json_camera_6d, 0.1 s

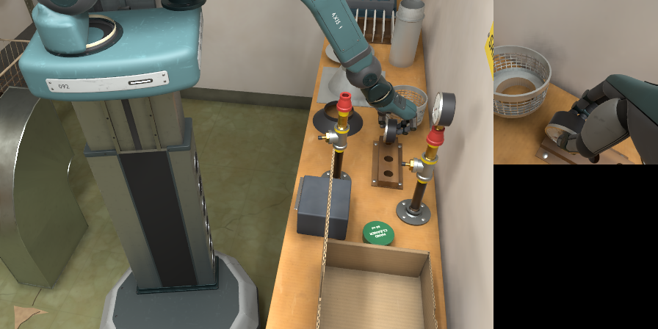R 372 -99 1195, 1 46 89, 97 21 -12, 25, tips 16 27 125, 21 66 126, 5 67 125. Base. Camera 862, -5 -72 -70
{"arm": {"position": [0.372, -0.099, 1.195], "rotation": [0.240, -0.865, 0.441, 0.971, 0.207, -0.122], "gripper": 0.025, "thumb": [0.016, 0.027, 0.125], "index": [0.021, 0.066, 0.126], "middle": [0.005, 0.067, 0.125]}, "base": [0.000, 0.000, 0.000]}

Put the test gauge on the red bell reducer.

{"arm": {"position": [0.371, -0.100, 1.195], "rotation": [0.240, -0.865, 0.441, 0.971, 0.207, -0.122], "gripper": 0.010, "thumb": [0.016, 0.032, 0.124], "index": [0.021, 0.063, 0.125], "middle": [0.005, 0.065, 0.125]}, "base": [0.000, 0.000, 0.000]}
